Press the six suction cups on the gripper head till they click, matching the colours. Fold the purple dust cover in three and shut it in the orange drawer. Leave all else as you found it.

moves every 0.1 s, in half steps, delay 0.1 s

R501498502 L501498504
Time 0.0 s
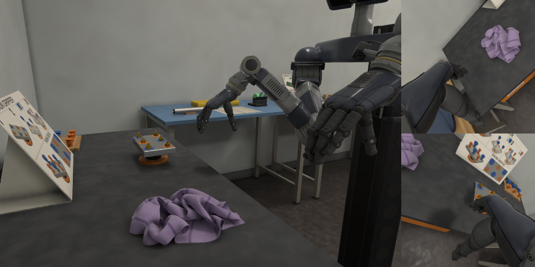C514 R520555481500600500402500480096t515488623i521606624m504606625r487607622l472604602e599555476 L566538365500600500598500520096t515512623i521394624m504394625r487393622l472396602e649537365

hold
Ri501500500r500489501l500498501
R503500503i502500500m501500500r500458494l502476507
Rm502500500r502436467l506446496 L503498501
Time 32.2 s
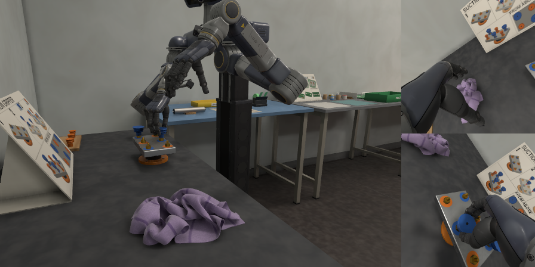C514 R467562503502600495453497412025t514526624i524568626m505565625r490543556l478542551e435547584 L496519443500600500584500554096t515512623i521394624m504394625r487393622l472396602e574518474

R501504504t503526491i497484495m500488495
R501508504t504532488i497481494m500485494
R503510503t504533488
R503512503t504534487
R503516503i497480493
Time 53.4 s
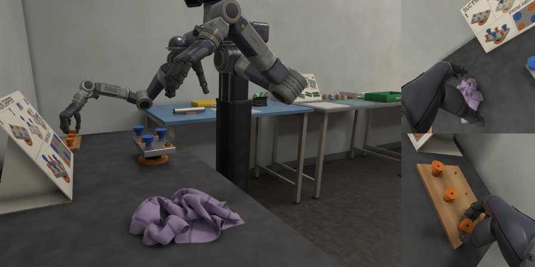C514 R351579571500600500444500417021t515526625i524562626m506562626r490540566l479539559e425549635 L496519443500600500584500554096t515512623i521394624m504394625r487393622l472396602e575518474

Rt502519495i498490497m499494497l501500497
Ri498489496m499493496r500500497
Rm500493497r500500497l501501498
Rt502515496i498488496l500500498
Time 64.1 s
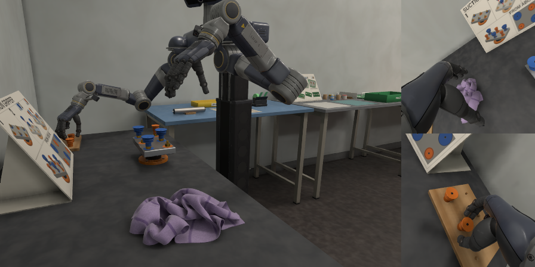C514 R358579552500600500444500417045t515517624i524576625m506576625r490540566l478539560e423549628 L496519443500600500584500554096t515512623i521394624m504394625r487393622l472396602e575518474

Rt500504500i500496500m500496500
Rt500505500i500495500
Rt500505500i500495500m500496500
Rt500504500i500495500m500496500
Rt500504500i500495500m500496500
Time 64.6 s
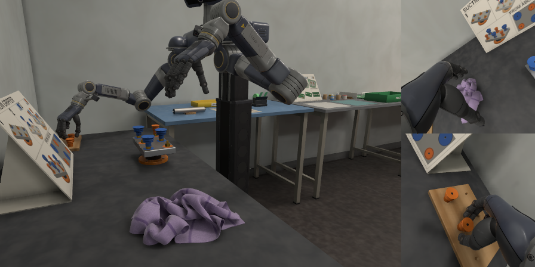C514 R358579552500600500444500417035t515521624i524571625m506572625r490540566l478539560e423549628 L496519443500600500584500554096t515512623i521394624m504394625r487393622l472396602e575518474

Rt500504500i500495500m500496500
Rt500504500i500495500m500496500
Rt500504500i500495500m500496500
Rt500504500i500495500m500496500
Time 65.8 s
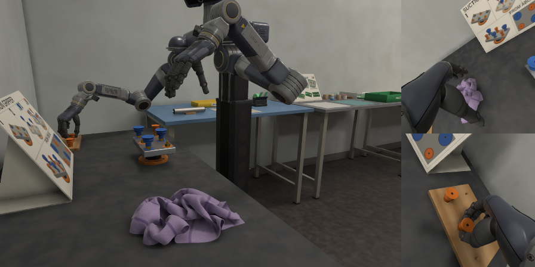C514 R358579552500600500444500417020t515527625i524563625m506562625r490540565l479539559e423549628 L496519443500600500584500554096t515512623i521394624m504394625r487393622l472396602e575518474

Rt500512497i499494498m500494497r500500497l501500497
Rt500513496i499492497m500493497r500500497l501500497
Rt501514496
Rt501515496i499492498m500492497r500500497l500500498
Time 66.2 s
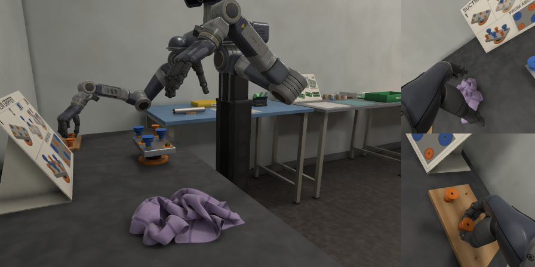C514 R358579552500600500444500417016t515530624i524562625m506561625r490540561l479539555e423549628 L496519443500600500584500554096t515512623i521394624m504394625r487393622l472396602e575518474

Rt501514496r500501497l500500498
Rl500500498
hold
Rr500501498l500501499
hold
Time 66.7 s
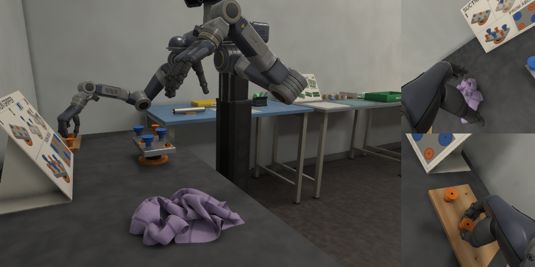C514 R358579552500600500444500417015t515531624i524561625m507560625r490541558l479540552e423549628 L496519443500600500584500554096t515512623i521394624m504394625r487393622l472396602e575518474

hold
R503476503m499493497r499501499l500501499e489488504
R507450502
R521428492
R539418479
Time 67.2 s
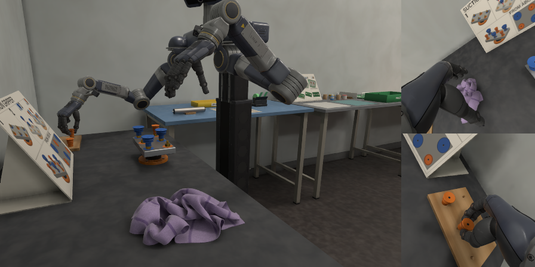C514 R359572552500600500444500417014t515531624i524560625m506560625r490542557l478541551e422547629 L496519443500600500584500554096t515512623i521394624m504394625r487393622l472396602e575518474

R558422466
R570432459t502516496i498491497m499491497r500501499l500501499
R579450454500498500500t502518494i498490496m499490496e490488478
R586464450t502520493i498489496e493492475
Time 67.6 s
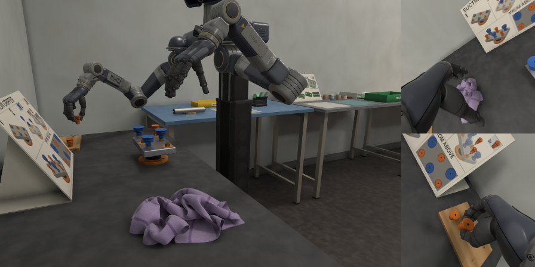C514 R373556544499600500444500417013t515531624i524560625m506559625r490543556l478541551e419544625 L496519443500600500584500554096t515512623i521394624m504394625r487393622l472396602e575518474

R592478447499496498500
R592488447499496498500t502520493m500490496
R592494447499496498500i498489496
R592496447500496500500
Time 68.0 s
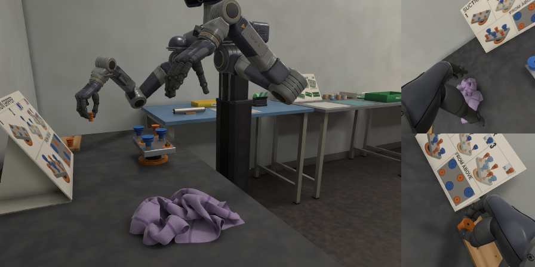C514 R392552532500600500446500416012t515532623i524560625m506558625r490543556l478542550e418544619 L496519443500600500584500554096t515512623i521394624m504394625r487393622l472396602e575518474

R592496447500496500500
R592496447500496500500e501492451
R592496447500496500500e502488448
R592496447499496498500t500513496i499492497m500493497e507490442
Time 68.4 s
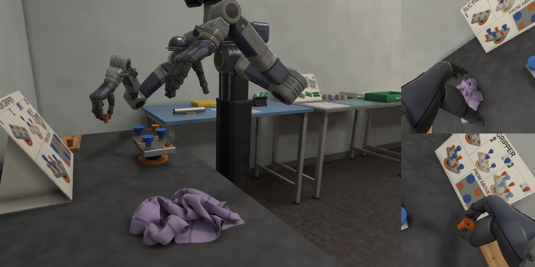C514 R412552520500600500448500414012t515532623i523560625m506558625r490543556l478542550e420544609 L496519443500600500584500554096t515512623i521394624m504394625r487393622l472396602e575518474

R593496447499496498500e512488438
R592496447500496500500e515486435
R592496447498496501500i499493498e518484434
R590498450500496500500
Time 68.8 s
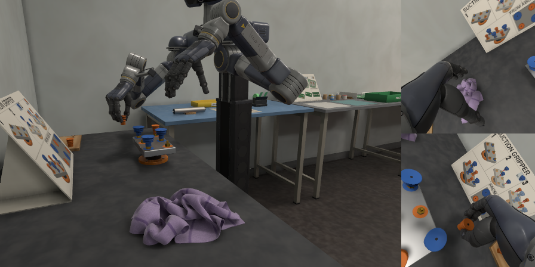C514 R433551507500600500451500413012t515531624i524559625m506558625r490543556l478542550e422541595 L496519443500600500584500554096t515512623i521394624m504394625r487393622l472396602e575518474

R578496457500496500500
R564496466
R548496474497498499500
R532496484
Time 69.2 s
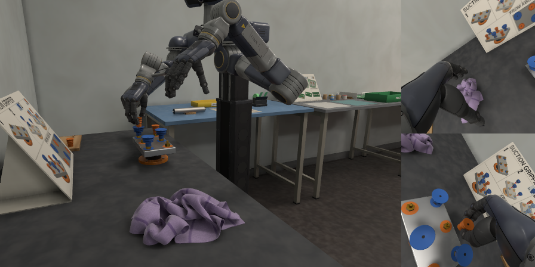C514 R449551498500600501453500412013t515531624i524560625m506559625r490543556l478542550e427538582 L497519443500600500584500554096t515512623i521394624m504394625r487393622l472396602e575518474

R517498494
hold
hold
hold
R501514502497500503500
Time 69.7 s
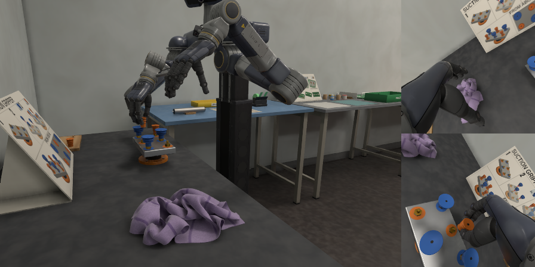C514 R452550496500600500453500412013t515531624i524560625m506559625r490543556l478542550e429537579 L496519443500600500584500554096t515512623i521394624m504394625r487393622l472396602e575518474

R501532502496500506500
R501540502496500506500
R501538502496500506500
R499530503e500510513
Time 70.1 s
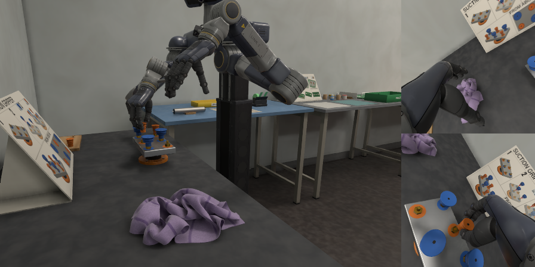C514 R452556496497600498454497412013t515531624i524560625m506559625r490543556l478542550e430541582 L496519443500600500584500554096t515512623i521394624m504394625r487393622l472396602e575518474

R499520504
R499512504
R501508502
R501504502
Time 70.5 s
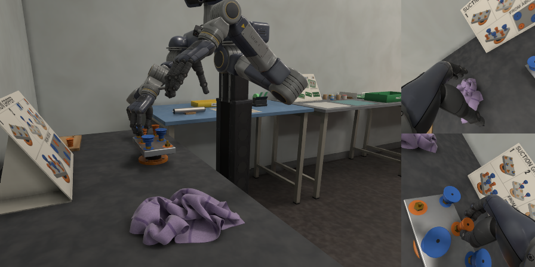C514 R452561496496600496454495412015t514530624i524561625m506559626r490543556l478542550e430543584 L496519443500600500584500554096t515512623i521394624m504394625r487393622l472396602e575518474

hold
hold
R501504504t502520494i498489496m500491496
R501510504t503525492i497487495m500488495
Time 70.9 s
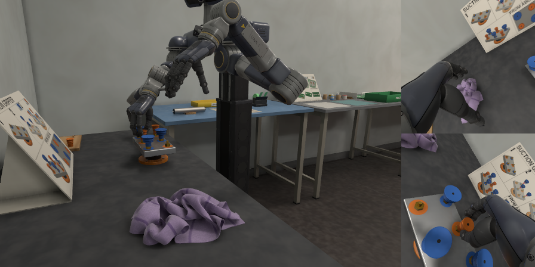C514 R452562496496600497454495412016t514529624i524561625m506559626r490543556l478542550e430543585 L496519443500600500584500554096t515512623i521394624m504394625r487393622l472396602e575518474

R501512504t503526491i497486495m499488494
R501516502t504529489i497484494m499486493
R501518502t504532487i497483493m499485492
R499520503t505533487i496483493
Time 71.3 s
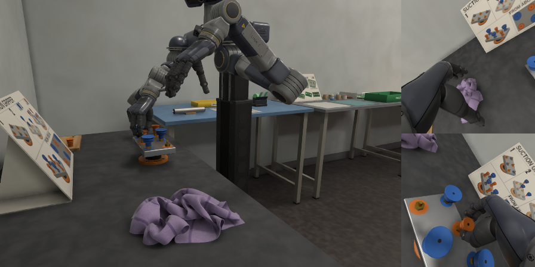C514 R452563496496600496454494412015t514530624i525560625m505559625r490543556l478542550e431544585 L497519443500600500584500554096t515512623i521394624m504394625r487393622l472396602e575518474

R501520502
Rt505533486i496484494m500485492
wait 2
R501514504t502518495i498492498m499492497
R501508504t499500500i499500500m499500500
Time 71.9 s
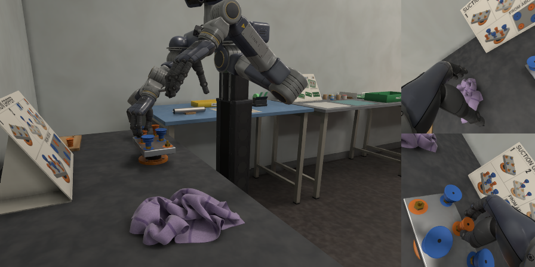C514 R452563496496600496453494412015t514530624i524561625m507559625r490543556l478542550e431544585 L497519443500600500584500554096t515512623i521394624m504394625r487393622l472396602e574518474

R501502502t499498500i499501500m499501500
R501496502t500497500i500502500m500502500
Rt500497500i500503500m500504500
R501492504t500494500i500508500m500510500r500499502l500499501
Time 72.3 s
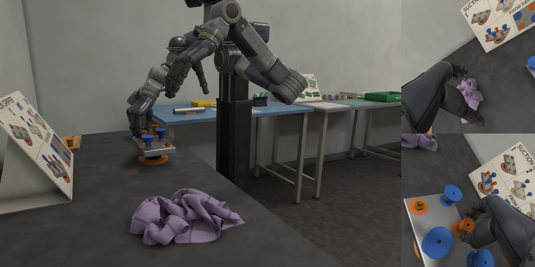C514 R452563496496600497453495412021t514526624i524563626m506561625r490543556l478542550e431543585 L496519443500600501584500554096t515512623i521394624m504394625r487393622l472396602e574518474

R502476506t501488500i500513500m500516500r501497503l501498505
R496458506t501492500m500512500r500498506l501499504
R471454515t501496500r500499504l501498504
R442458528502502499500m501501500r500500503l501499504
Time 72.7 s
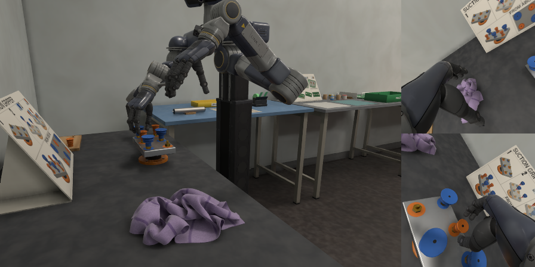C514 R451557496496600496454495412044t514516624i524576626m506576625r490540560l478540554e430542583 L497519443500600500584500554096t515512623i521394624m504394625r487393622l472396602e575518474

R420474538501504497500r500500502l500499504e467492538
R409492544501504497500r500500502e468500552
R408500544502504499500r500500502l500500502
R409500544502504499500r500500502
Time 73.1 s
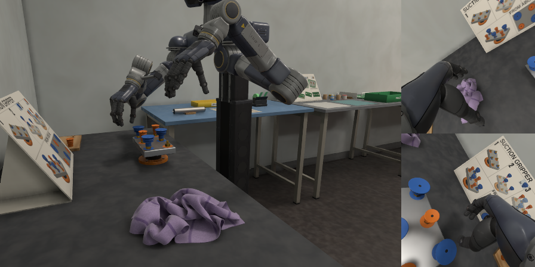C514 R433552504497600498451496413044t515517624i524576626m507576625r490540563l478539559e424540591 L496519443500600500584500554096t515512623i521394624m504394625r487393622l472396602e575518474

R411498541501504497500r500500502
R409498542503504497500r500500502
R408500544502504499500
R408500544502504499500e483494540
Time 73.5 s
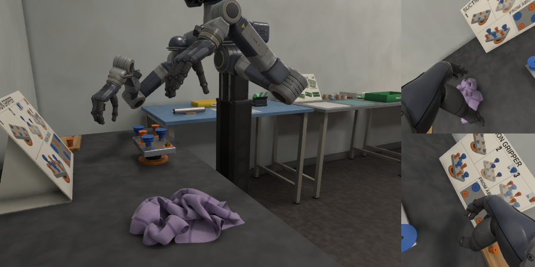C514 R413552513499600499449499414044t515517624i524576626m507576625r490540565l478539559e420542602 L497519443500600500584500554096t515512623i521394624m504394625r487393622l472396602e575518474

R409500544502506499500e483490536
R409502542502506499500e486490533
R411510541501504497500
R411516541
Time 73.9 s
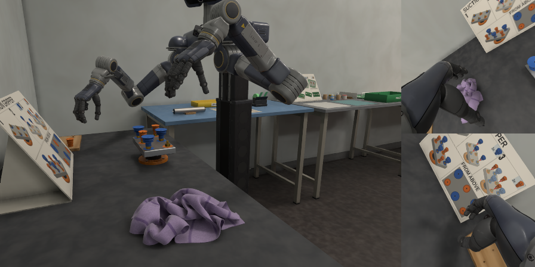C514 R392553522500600501446501416044t515517624i524576626m507576625r490540566l478539559e417540610 L496519443500600500584500554096t515512623i521394624m504394625r487393622l472396602e575518474

R413526542500502500500
R419532540
R431534534
R446532528
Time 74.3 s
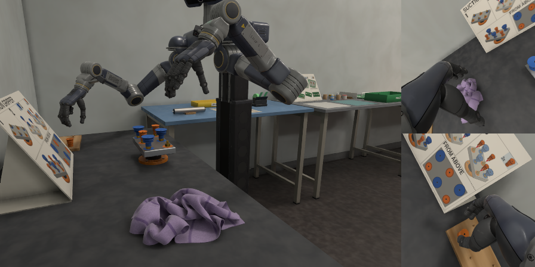C514 R374559530501600501445502417044t515517624i524576626m507576625r490540566l478539559e416540615 L496519443500600500584500554096t515512623i521394624m504394625r487393622l472396602e575518474

R459526521
R471518515
R486508509
hold
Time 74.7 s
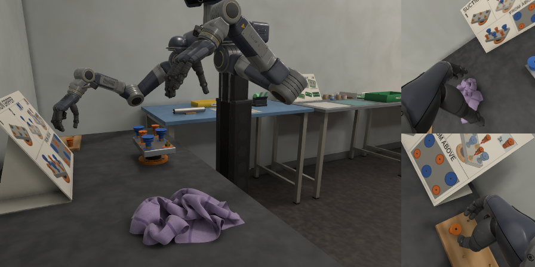C514 R365565533500600501445501417044t515517624i524577626m507576625r490540566l478539559e416541617 L496519443500600500584500554096t515512623i521394624m504394625r487393622l472396602e575518474

hold
hold
R503522501498502501500
R503546501e514518508
R503554503e514520508
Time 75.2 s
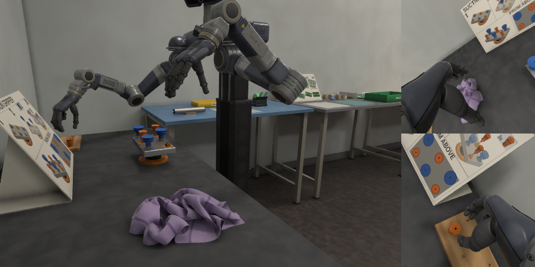C514 R365566533500600501444501417044t515517624i524577626m507576625r490540566l478539559e417542618 L496519443500600500584500554096t515512623i521394624m504394625r487393622l472396602e575518474

R501550504e515518505
R501540504
R501526502
R501514502
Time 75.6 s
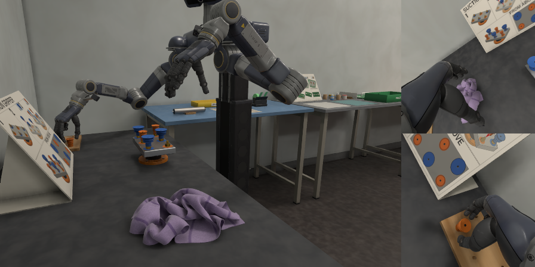C514 R366577533500600500444500417044t515517624i524577626m507576625r490540566l478539559e420546619 L496519443500600500584500554096t515512623i521394624m504394625r487393622l472396602e575518474

hold
hold
Rt500504500i500495500m500496500
Rt500505500m500495500
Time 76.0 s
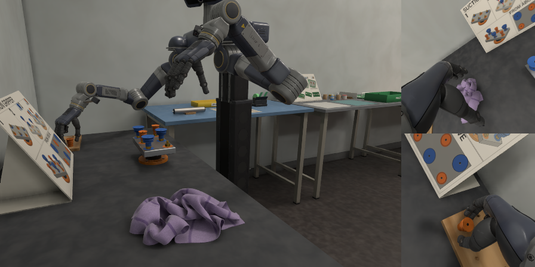C514 R366579533500600501444500417044t515517624i524576626m507576625r490540566l478539559e420546619 L496519443500600500584500554096t515512623i521394624m504394625r487393622l472396602e575518474

Rt500505500i500494500m500495500
Rt500504500i500494500m500495500
Rt500504500i500494500m500495500
Rt500504500i500494500m500495500
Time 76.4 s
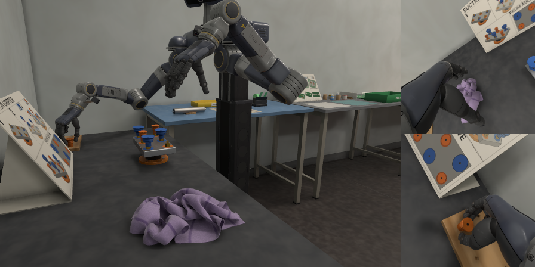C514 R366579533500600500444500417032t515522624i524569626m507569625r490540566l478539559e420546619 L496519443500600500584500554096t515512623i521394624m504394625r487393622l472396602e575518474

Rt500504500i500494500m500495500
Rt500504500i500494500m500495500
Rt500504500i500494500m500495500
Rt500499500i500499500m500495500
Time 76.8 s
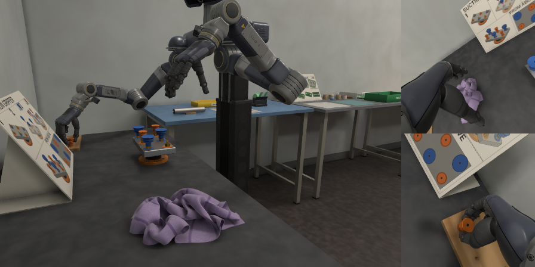C514 R366579533500600500444500417022t515526625i524563626m507563625r490540566l478539559e420546619 L496519443500600500584500554096t515512623i521394624m504394625r487393622l472396602e575518474

Rt500502500i500497499m500499500
Rt501511497i499493498m499497498r500500499l501500499
Rt502520494i498490496m499494496r500500497l501500497
Rt503525492i498487496m499490495
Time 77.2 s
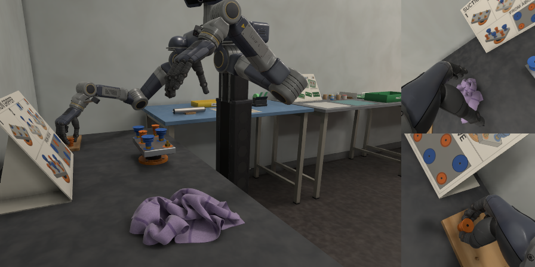C514 R366579533500600500444500417019t515527624i524561626m506562625r490540565l479539559e420546619 L496519443500600500584500554096t515512623i521394624m504394625r487393622l472396602e575518474

Rt502522493r500500497
Ri498487495r500500497l501500497
Rt501516495i497488496m500493497
Rt501512497i497490497m500494498r500500497
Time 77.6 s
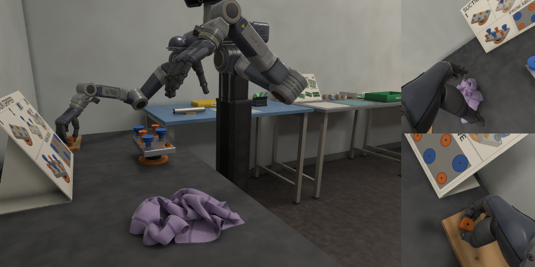C514 R366579533500600500444500417014t515530623i525560625m506560624r490540561l479539555e420546619 L496519443500600500584500554096t515512623i521394624m504394625r487393622l472396602e575518474

Ri498491497r500500497l500500498
hold
Rm500495498r500501498l500501498
hold
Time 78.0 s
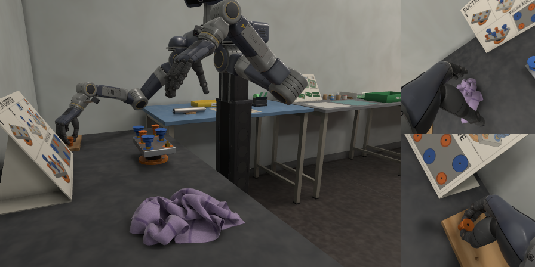C514 R366579533500600500444500417014t514530624i524559625m506560624r491540558l479539553e420546619 L496519443500600500584500554096t515512623i521394624m504394625r487393622l472396602e575518474

hold
Rt502513496r499501499l500501499
hold
hold
R501476504r500501499l500501499
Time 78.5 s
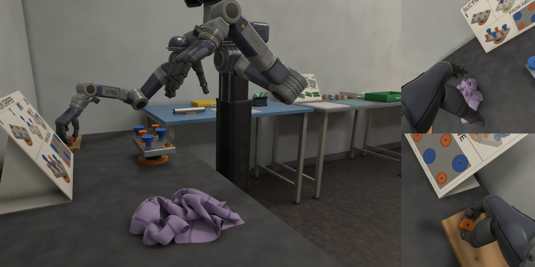C514 R366579533500600500444500417014t515530623i524559625m506560624r490541557l479541551e420546619 L496519443500600500584500554096t515512623i521394624m504394625r487393622l472396602e575518474

R505450502
R521428494
R543418484
R561420476t502514496i498491497r500501499
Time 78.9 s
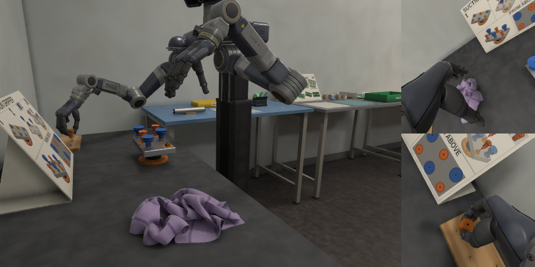C514 R369568532500600500444500417014t515531623i524559625m506560624r490542556l478542551e418544618 L496519443500600500584500554096t515512623i521394624m504394625r487393622l472396602e575518474

R576434468500500500500t502516495i498490496m500493497e488482479
R584450463t502518495i498489496e493486475
R590466461500498500500t502519494i498488496m500492497e499494468
R596478461t502520493i498487495m499491496e504500464
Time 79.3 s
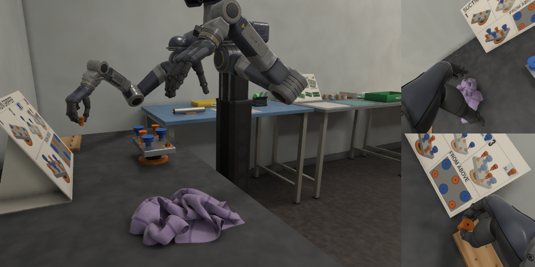C514 R385555525499600500444500417013t515531624i524559625m506560624r490543556l478542550e416541614 L496519443500600500584500554096t515512623i521394624m504394625r487393622l472396602e575518474

R598488460500496500500e508502463
R598494458e509500461
R598496458499496498500
R598496460499496498500
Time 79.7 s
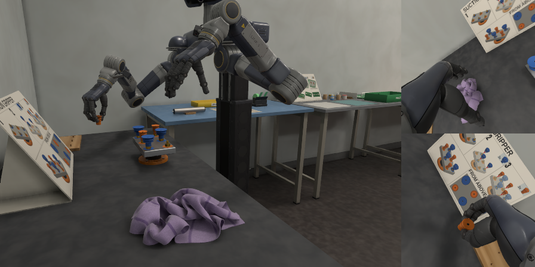C514 R407552515499600500446500416012t514532623i525558625m506559624r490543556l478542550e418541606 L496519443500600500584500554096t515512623i521394624m504394625r487393622l472396602e575518474

R598498460500496500500t503515495i497489496m500492497
R598496460500496500500t503512497i497490497m500494498
R596496459500496500500
R598496458e520484439
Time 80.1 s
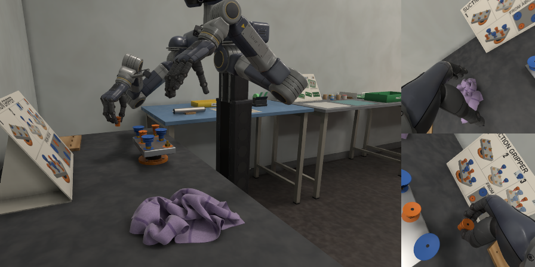C514 R428552506499600500448500414012t515531624i524559625m506559625r490543556l478542550e422540595 L496519443500600500584500554096t515512623i521394624m504394625r487393622l472396602e575518474

R598496460499496498500t502514496m500495498e523482441
R598496460t502516495e531482438
R596496459500496500500t502514496
R596496459
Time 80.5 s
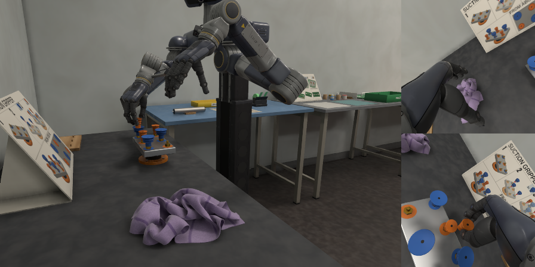C514 R450551496500600500450500413013t515531624i524558626m506558625r490543556l478542550e427537582 L496519443500600500584500554096t515512623i521394624m504394625r487393622l472396602e575518474

R594496461498496501500
R584496467
R569496473
R551496482499498498500
